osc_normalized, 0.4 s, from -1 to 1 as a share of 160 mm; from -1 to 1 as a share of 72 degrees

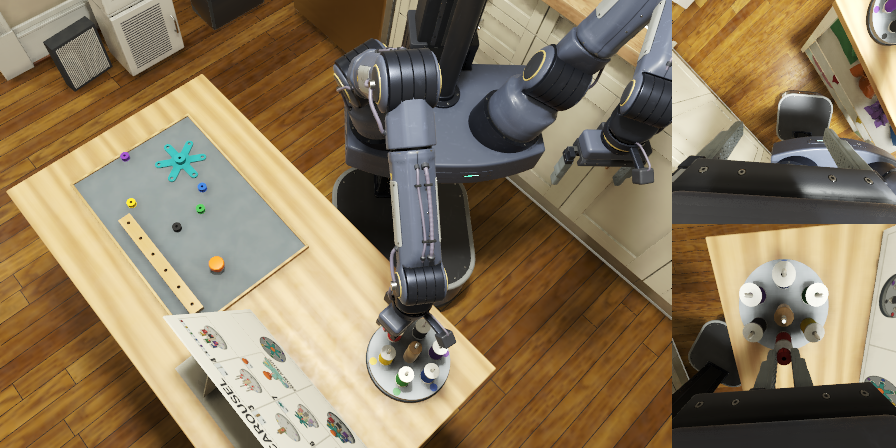R 550 -137 120, 0 0 -100, 67 -75 0, 18. L 319 205 294, 0 0 -100, 0 -100 0, 110. Base. Camera 874 -314 1185, -45 5 -89, 1 100 5

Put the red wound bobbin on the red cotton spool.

[0.000, 0.000, -0.093, 0.000, 0.002, 0.000, 0.47, 0.000, 0.000, 0.000, 0.000, 0.000, 0.000, -1.00, 0.000, 0.000, 0.000]
